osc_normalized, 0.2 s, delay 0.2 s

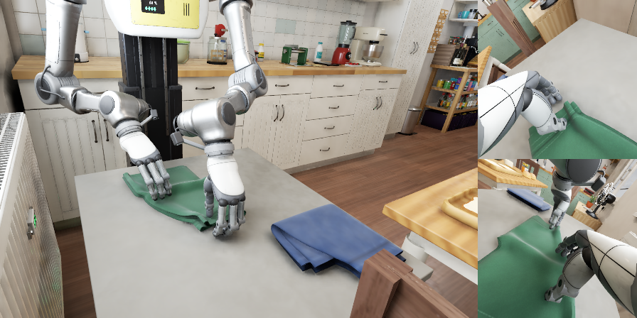R 427 -140 27, 13 18 -98, 99 5 14, 85, tips 10 0 134, 25 101 135, 7 101 135, -11 102 131. L 620 -70 21, -16 -7 -98, -99 1 16, 40, tips 14 -23 134, 25 -78 135, 6 -80 135, -11 -79 132. Base. Camera 1076 -316 414, -76 50 -41, 52 85 7

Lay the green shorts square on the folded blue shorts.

[0.000, 0.000, 0.000, 0.000, 0.000, 0.000, -0.64, 0.000, 0.000, 0.000, 0.000, 0.000, 0.000, 0.000, 0.000, 0.000, 0.000, 0.000, 0.000, -0.007, 0.010, 0.059, 0.000, -0.028, 0.000, 0.23, 0.000, 0.000, 0.000, 0.000, 0.000, 0.000, 0.000, 0.000, 0.000, 0.000, 0.000, 0.000, 0.000, 0.000, 0.000]
